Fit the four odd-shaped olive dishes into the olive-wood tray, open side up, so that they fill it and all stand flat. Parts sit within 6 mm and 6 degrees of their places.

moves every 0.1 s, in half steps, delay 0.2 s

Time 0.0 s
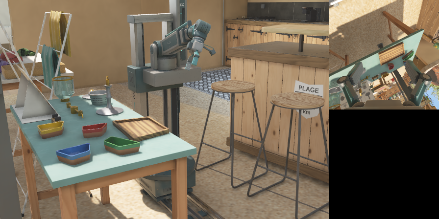C516 R530583738470584455527462411096e537543785

hold
B503500500
B509500500
B519500500
B529500500
B538500500
B546500500
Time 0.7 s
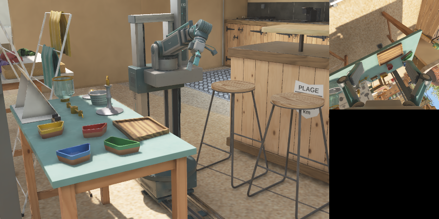C516 R533583733470584455527462411096e539543781

B552500500
B558500500
B563500500
B566500499
B568500499
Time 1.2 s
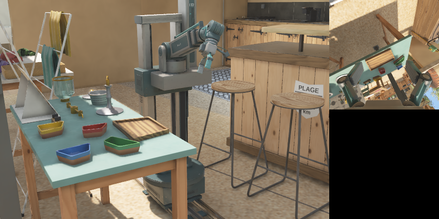C516 R546583709470584455527462411096e551543759

B569500500
B569500500
B567500500
B564500500
B559500500
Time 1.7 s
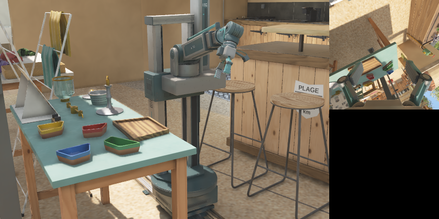C516 R563584676470584455527462411096e569543726

B553500500
B546500500
B538500500
B530500500
B521500500
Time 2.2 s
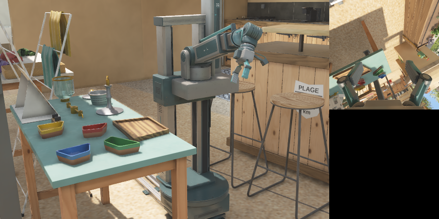C516 R577584650470584455527462411096e584543699

B512500500
hold
hold
hold
hold
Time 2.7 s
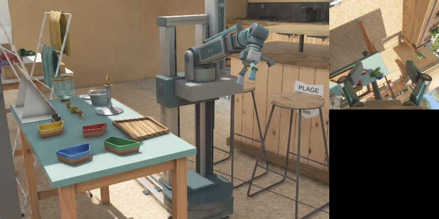C516 R581584643470584455527462411096e588543690

hold
R471506496497508494496
R438512494496516488490
R404518493493526483500
R387520492493530481485
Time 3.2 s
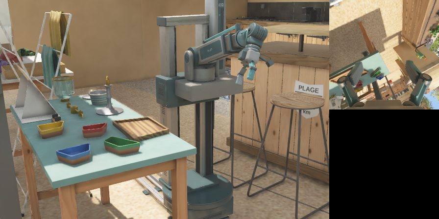C516 R579584643470584455524461411096e587544690

R377524493493534479500
R373524494493536479495
R372526496492538477500
R374524498493538479494
R375526502493538479500
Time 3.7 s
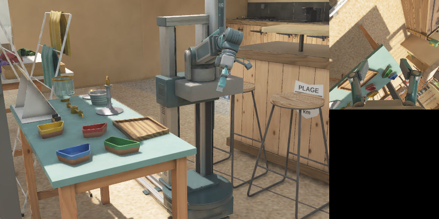C516 R553589641473587458495455411075e567547689

R375526504493538479495
R373526506493538479500
R374526508493538479495
R374526510493538479500
R374528512495540479496
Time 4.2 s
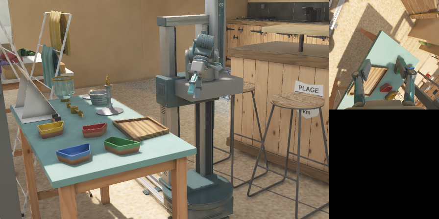C516 R525595641476589460462454420063e543551688

R375528516495540481500
R375528518495540481496
R376528522495540481500
R376530522495540481496
R377530526495540481500
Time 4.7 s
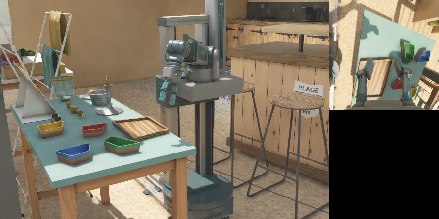C516 R497601645480591463433459437052e519555689

R377530528497540480496
R377530532497542480500
R380530533497542480497
R380532537497542480500
R381532539497542482500
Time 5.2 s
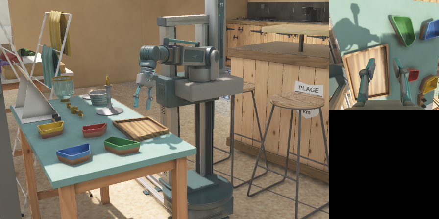C516 R470608650483592465412470463042e495559691

R381532541497542482500
R383532543499542482495
R388532544499540482500
R393530543499538484500
R411526538500532486500
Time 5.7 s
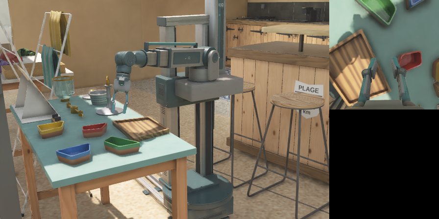C516 R444615659487594468402484494035e471564695

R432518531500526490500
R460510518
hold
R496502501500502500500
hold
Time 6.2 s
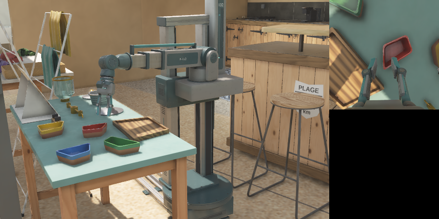C516 R428620666489595470401493514035e453567699

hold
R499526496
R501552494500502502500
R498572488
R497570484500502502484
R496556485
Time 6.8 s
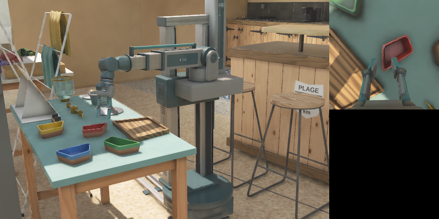C516 R428624666489595470401493514035e453571699

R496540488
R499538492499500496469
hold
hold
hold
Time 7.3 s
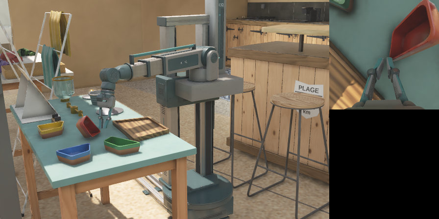C516 R427635663487595471402491515007e453580696

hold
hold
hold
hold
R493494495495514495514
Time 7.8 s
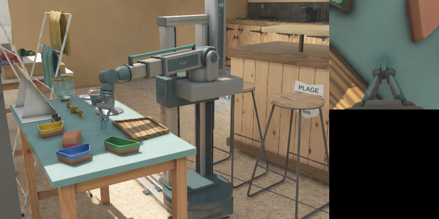C516 R427635663488595470401492515000e452580696

R487488492490530487517
R480482489483548480500
R476480488480558475527
R473480486479564469500
R471480486479564467517
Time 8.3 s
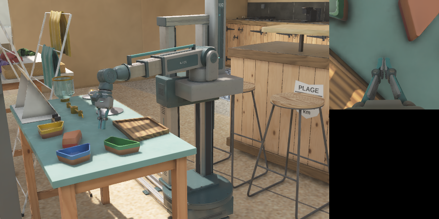C516 R425634662489594467405499530007e450579697

R471482486478564465500
R473482486478564465512
R471484486480562463500
R471486486482562462511
R471486486482560460500
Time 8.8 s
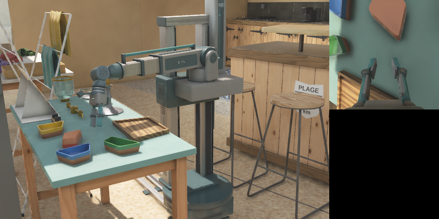C516 R419629659493590456433528569041e443578699

R473488486482560460510
R471490486483560458500
R473492486483558456509
R471494486483558454500
R471496486485556454508
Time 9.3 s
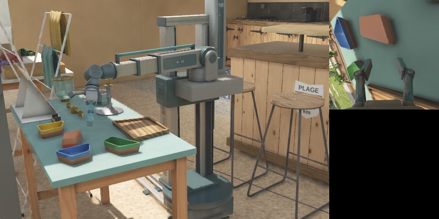C516 R413626656497584447483552584060e435578700

R471498486484556452500
R473498486486554450507
R473500486486554450500
R471502486486554448506
R471504486488552447500
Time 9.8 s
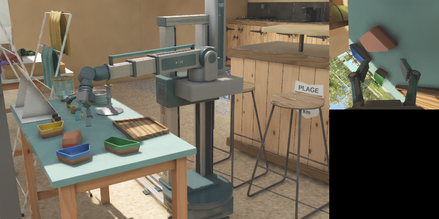C516 R407625652501578437538558572078e427580702

R471504486487550445505
R473504486487548445500
R473506486487548445504
R474508488489546445500
R474510488491542445500
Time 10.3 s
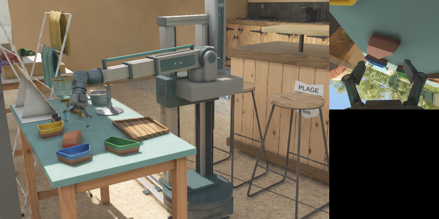C516 R401626649505570429582538543088e419585703

R478508489492536453500
R482508491494526464500
R491504495497516480500
hold
hold
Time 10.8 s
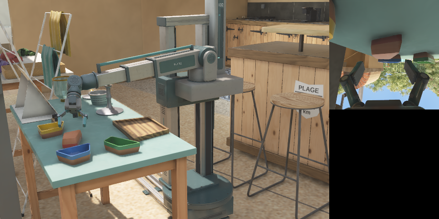C516 R395628647508563422599505514092e413590703

hold
R503518479500500498500
R504536459
R507550442
R507550440
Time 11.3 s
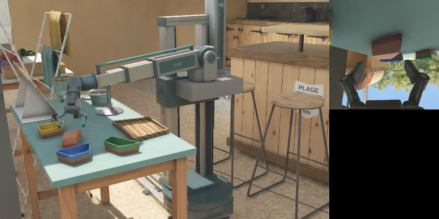C516 R395629646508562422599501510092e412591703

R505538455
R503526469
R501512484
hold
hold
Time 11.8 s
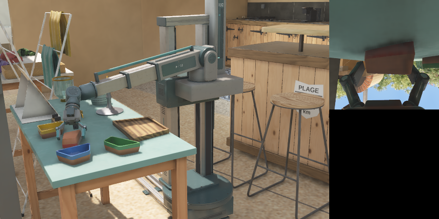C516 R396638635508562422599500510092e412599693

R500500500500500500460
R500500500500500500460
R500500500500500500460
R500500500500500500460
R500500500500500500460
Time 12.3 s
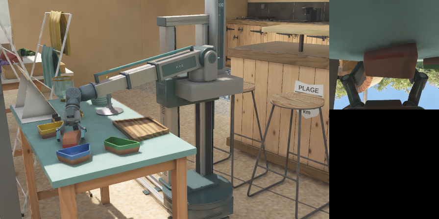C516 R396639634508562422599500510085e412600692

R500500500500500500490
R500500500500500500490
R500500500500500500490
hold
hold
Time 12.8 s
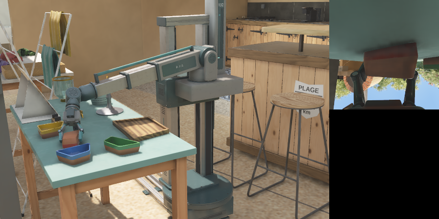C516 R396639634508562422599500510068e412600692

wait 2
R500482500508500501500
R500464502519500503500
R503450506535500507500
R504450512548498511500
R504458515557498513500
R503468520561500513500
R505480519561500513500
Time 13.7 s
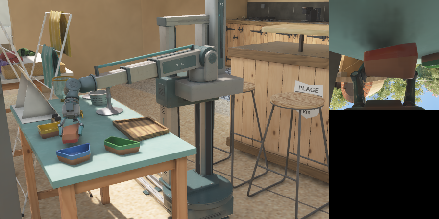C516 R397632635506575434599501511068e414587687

R503488522563500512500
R503492522563500512500
R505496521563500512500
R506500523563500514500
R506502523563498514500
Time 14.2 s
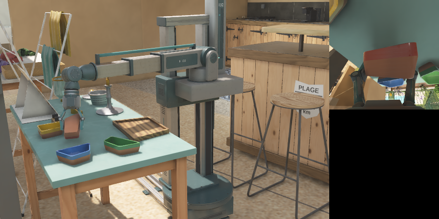C516 R398627639498597474599506513068e418573670

R506506523563498512500
R506508523563500512500
R508510523563500512500
R508510525563500512500
R508512523561498513500
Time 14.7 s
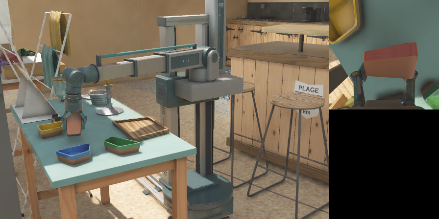C516 R399628645488597520598509517068e423573651

R507512521554498512500
R505510517544500509500
R504508514533500505500
R503504508521500503500
hold
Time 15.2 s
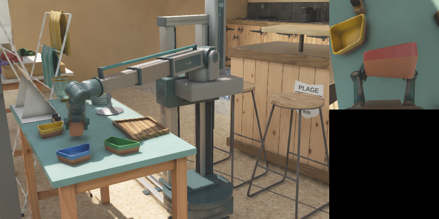C516 R400630649479579558597510522068e428584636

R500500500
hold
hold
hold
R500506500
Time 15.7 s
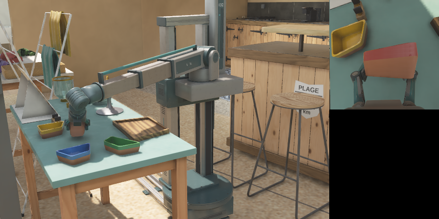C516 R400631650478573565597509522068e428588633

R500514500498502500500
R502518500
R502518500
R502512500
R500506500
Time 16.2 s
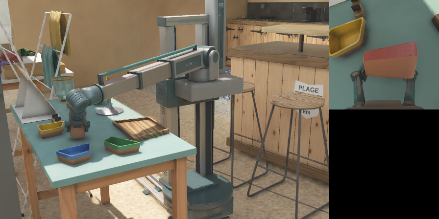C516 R401633650479573565597509521068e428589633

R500504500
R500506500498500500526
hold
hold
hold
hold
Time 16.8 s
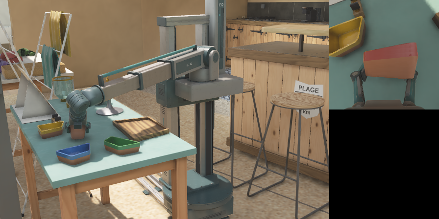C516 R401634650479573565597509521070e428591633

hold
hold
hold
hold
R504484487
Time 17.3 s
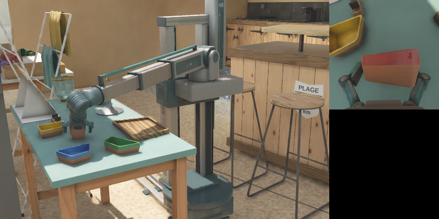C516 R401635650479574564597510521094e429591633

R510466472498500498500
R516442451496500499500
R521426440491498497500
R523410454477496496500
R522402484461496494492
R517406530442494491500
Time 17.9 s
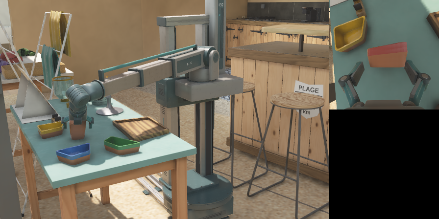C516 R403626643479575562597509521094e430582628

R512420563433492488480
R508438578427492487500
R505454580425492488475
R504472574425492490500
R502490566427492489490
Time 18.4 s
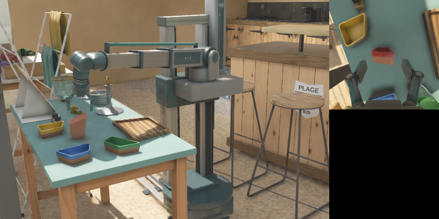C516 R406607649483595526597511522076e433556652

R503506558427490489500
R500520551427490487487
R501534542425490488500
R499544535427492487490
R502554524429492489500
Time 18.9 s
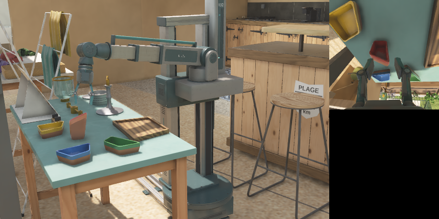C516 R407605663492595471597515522047e432555694

R500560512434494490495
R500558502446496492500
R499548496461496494500
R501530496477498496500
hold
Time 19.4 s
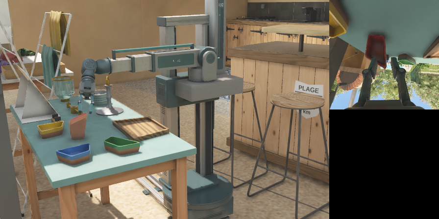C516 R407617668502568427597517519034e428578720

R500504500
hold
hold
R503518481502498500500
R504534461
R504546447
